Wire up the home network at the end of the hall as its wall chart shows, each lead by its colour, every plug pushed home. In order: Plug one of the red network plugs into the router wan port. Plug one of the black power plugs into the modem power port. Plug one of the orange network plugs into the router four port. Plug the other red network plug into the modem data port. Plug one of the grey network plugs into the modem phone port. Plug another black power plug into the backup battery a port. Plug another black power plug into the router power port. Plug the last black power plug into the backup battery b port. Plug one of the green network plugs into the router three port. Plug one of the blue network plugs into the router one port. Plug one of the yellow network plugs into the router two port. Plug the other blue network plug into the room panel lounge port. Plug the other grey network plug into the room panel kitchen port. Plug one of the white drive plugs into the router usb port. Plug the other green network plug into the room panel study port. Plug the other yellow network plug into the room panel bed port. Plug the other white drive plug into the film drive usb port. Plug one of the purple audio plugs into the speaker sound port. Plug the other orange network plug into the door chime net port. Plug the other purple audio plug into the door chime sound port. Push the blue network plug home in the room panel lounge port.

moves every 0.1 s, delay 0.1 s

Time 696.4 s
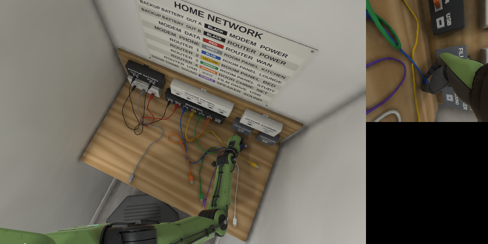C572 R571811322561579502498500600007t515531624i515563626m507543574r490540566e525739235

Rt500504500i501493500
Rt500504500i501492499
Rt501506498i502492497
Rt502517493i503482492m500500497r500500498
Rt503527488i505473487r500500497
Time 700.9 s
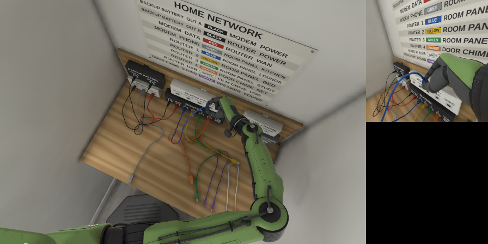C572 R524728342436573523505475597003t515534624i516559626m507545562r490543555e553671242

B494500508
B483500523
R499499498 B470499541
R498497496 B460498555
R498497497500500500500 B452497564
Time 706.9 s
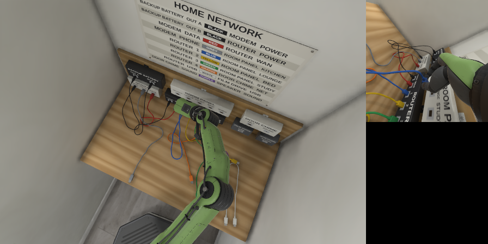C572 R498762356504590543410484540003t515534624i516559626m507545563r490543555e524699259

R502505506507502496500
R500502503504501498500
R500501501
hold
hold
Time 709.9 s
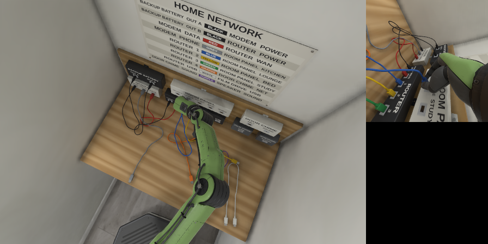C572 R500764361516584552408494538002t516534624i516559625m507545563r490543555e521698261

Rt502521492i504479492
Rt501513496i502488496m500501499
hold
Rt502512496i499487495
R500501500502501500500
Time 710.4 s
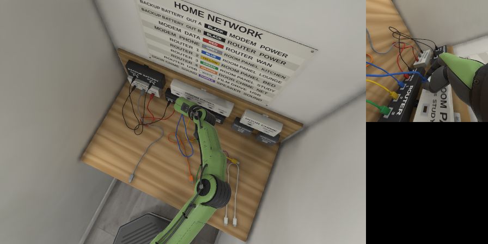C572 R500764360514586550408492538004t514534624i516559626m507546562r490543555e522699261

R501502500507503502500
R501503500512505503500
R501504499513506503500
R500503498510505502500
R499501499505502501500
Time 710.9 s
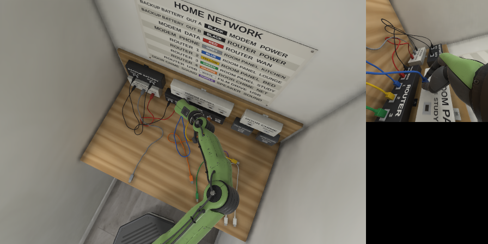C572 R501765360515577562411482543004t515534624i516559626m507546562r490543555e529703257

hold
hold
hold
hold
hold
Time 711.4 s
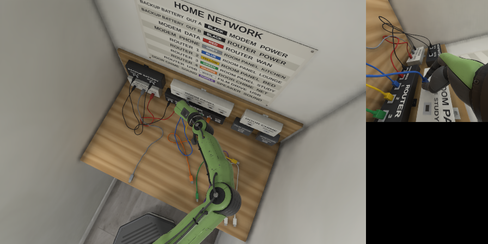C572 R500765360515576564412481543004t515534624i516559626m507546562r490543555e531704255

R500500500
Rt503513496m499499501
hold
hold
R500498501496500501500
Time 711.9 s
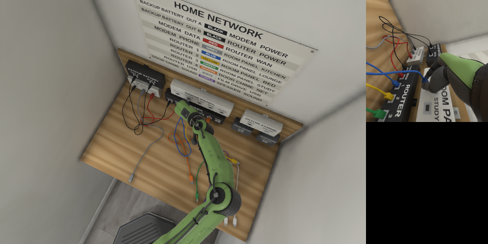C572 R501765360515576564412481543003t516534624i516559626m506545563r490543555e531705255

R500497502493500502500
R500498503496501500500
R501500504500501497500
R501500504501501496500
R501500504500501497500
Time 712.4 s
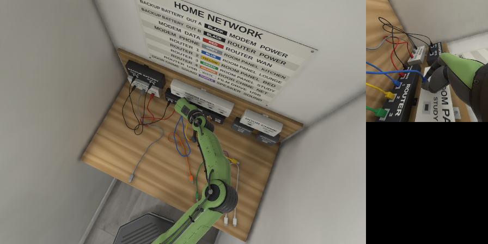C572 R501765361517579560412485545003t517534624i516559626m506545563r490543555e527702258

R501500504500501498500t501515495i502486495
Rt500518494i503483494
Rt500520492i503480492
Rt500523491i504477490
Rt500525490i505474488
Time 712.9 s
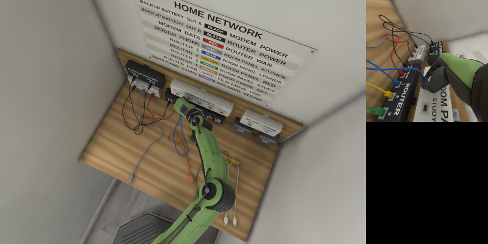C572 R501765362519578559412487546002t518535624i515559626m506545563r490543555e525701259

Rt500526489i505473487
Rt500527488i506472486
R503500502
R503500503500501499500
R503500504
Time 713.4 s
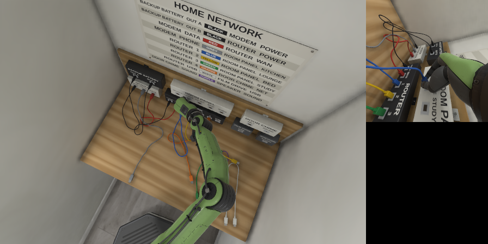C572 R501765362519578559412487546002t518535624i516559625m506545563r490543555e525700259

R503500504501501499500
R504500504501501499500
Rt498526488
hold
hold
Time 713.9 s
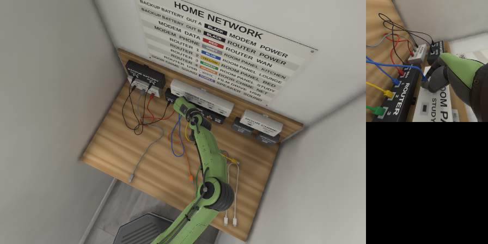C572 R500765362520578559412488546001t519536623i516560625m506545563r490543555e524700259

R502498497499499504500t497525489i506471486
R500497493498497508500
R499498493498498507500
R498499496t499519493i504477490
Rt501510497i503485495m500501499
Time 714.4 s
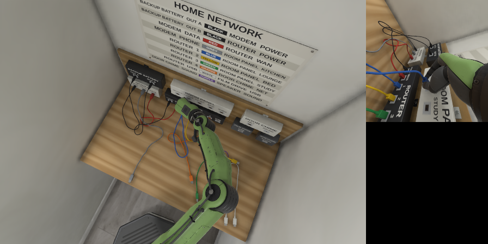C572 R500764360513581557412482545002t512536623i518560626m506545563r490543555e528702257

Ri500486495
Rt506511497
Rt507512496
hold
hold
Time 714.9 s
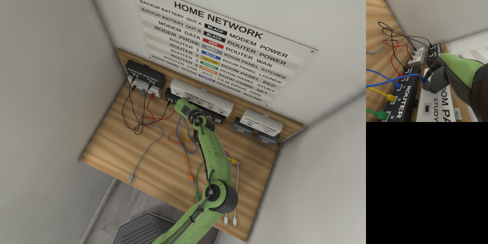C572 R500764360513581557412482545004t514533624i517559625m506546562r490543555e528702257

Rt503514496i501488496m500499501
hold
hold
hold
hold
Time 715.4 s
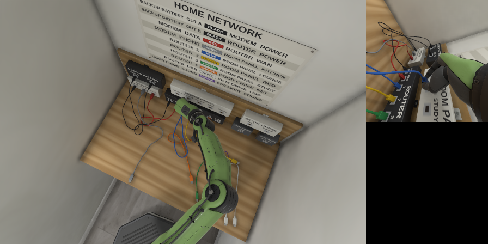C572 R500764360513581557412482545003t515534624i516559626m506545563r490543555e528702257

hold
hold
hold
hold
hold
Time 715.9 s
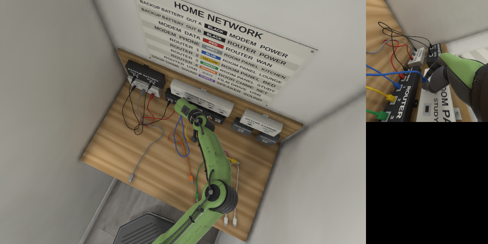C572 R500764360513581557412482545003t515534624i516559626m506545563r490543555e528702257

hold
hold
R498500495499497502500
R496500489499494505500
R494501483497491508500
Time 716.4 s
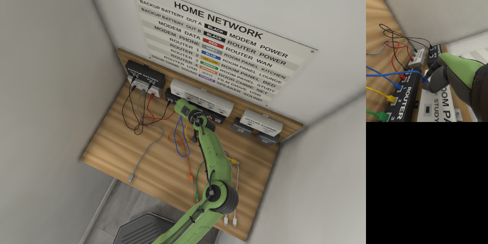C572 R499764358508582557411480541003t515534624i516559626m506545563r490543555e530703256

R491502480496489509500t504513496
R487507485498494506500
R484513492502501503500
R485515496504505500500t502513496
R488514497504506499500t501513496
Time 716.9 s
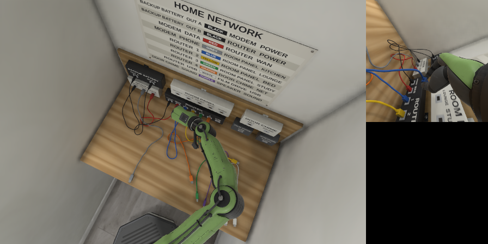C572 R493768352497582556411472536003t517533624i516559626m506545563r490543555e534708253

R490513497504507499500
R490512496504507499500
R490512494504507498500
R490511492504507498500
R491511491504507498500
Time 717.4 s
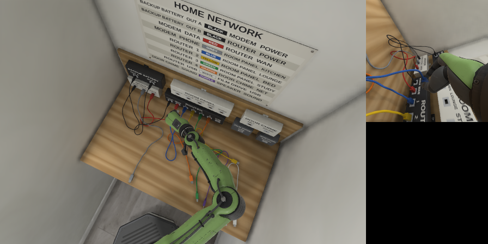C572 R487776349508578563416472545003t517533624i516559626m506545563r490543555e536712252

R492510490504507498500
R493509488503507498500
R493508487503507497500
R494508486503507497500t501515495i502486495
R495509484503507497500t500513496i501487496
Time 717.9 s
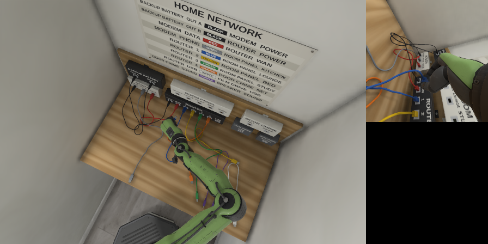C572 R484780343520573566421472554003t516534624i516559626m506545563r490543555e538716251

R497507483502508497500t501515495i502486495
R498506482502508497500t501518494i503483494
R498505483501506497500t502520493i504480492
R499504484501505498500t501518494i503481493
R500504485501505498500t502519493i503479492
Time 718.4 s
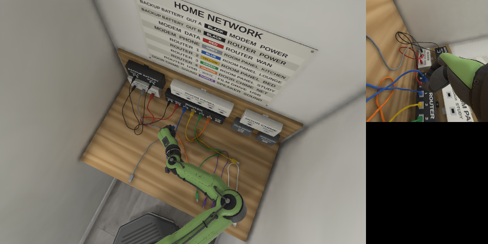C572 R484783335530570565426474562003t516535624i517560626m506545563r490543555e539719250

R500504484501506497500t501512496i501486495
R501504476501508495500
R502504470501510495500
R503502478501507497500t501514495i502485494
R502500491t502517494i503482493
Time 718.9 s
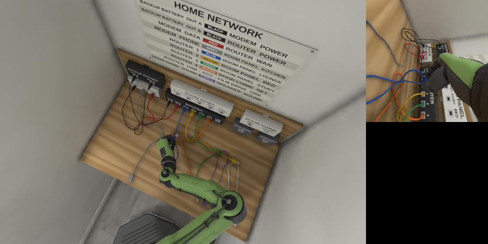C572 R485785322544566561434477572003t516534624i516559626m506545563r490543555e541725248

Rt502515495i503485494
Rt501513496i502487496
hold
B508500507
B519500517
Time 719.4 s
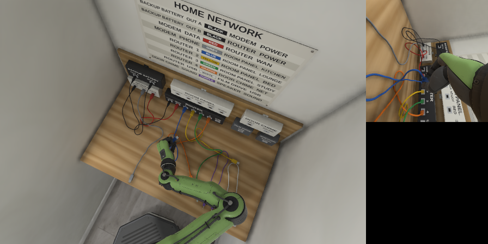C572 R485785322544566561434477572003t516534624i516560626m506545563r490543555e542726248

B523500521
B516500514
hold
hold
R501498497500500500500
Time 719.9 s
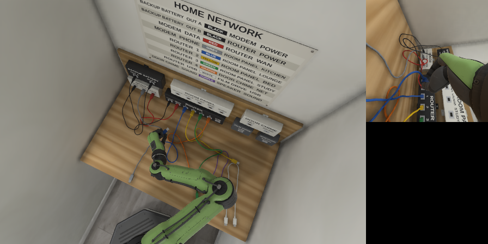C572 R475785330541566563431477569003t515534624i516560626m506545563r490543555e534725259

hold
hold
hold
hold
hold
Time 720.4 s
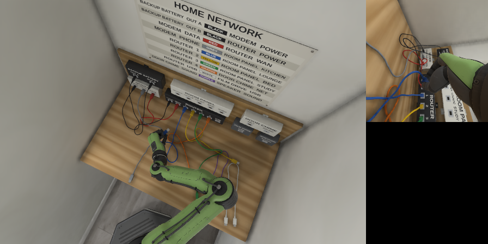C572 R474785331541566563431477569003t515534624i516560626m506545563r490543555e533723260

hold
R502508495498503503500
R505516488497506507500
R507524480495509510500
R508529476494510510500
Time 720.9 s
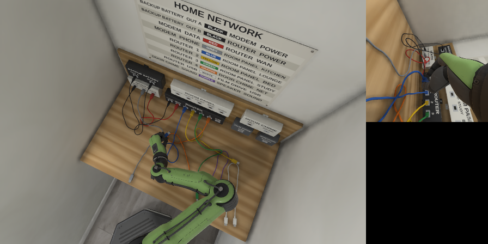C572 R476791326540572557439475575003t515534624i516560626m506545563r490543555e536732257

R508530478492509508500
R507528482492506506500
R506525491494502503500t501514495i502485494
R505523497496500502500t501512496i502486495
R505518500
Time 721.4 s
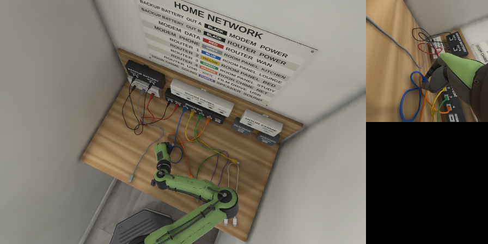C572 R479806318537582545448478583003t515534624i516559626m506545563r490543555e539744250

R502513501
R500510501
R499507500
R499504500500500500500t501515495i503483494
R500502500t503518494i504479492
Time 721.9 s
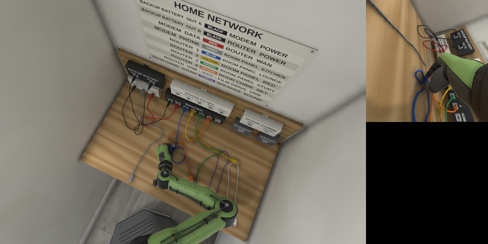C572 R480810318537582544448479583003t514534624i515560626m506545563r490543555e539757243

Rt504521492i505477490
Rt504523491i504474488
Rt505526490i506471487
Rt504521492i504477490m500500502r500500502
Rt503507497i502491496m500500504r500499505
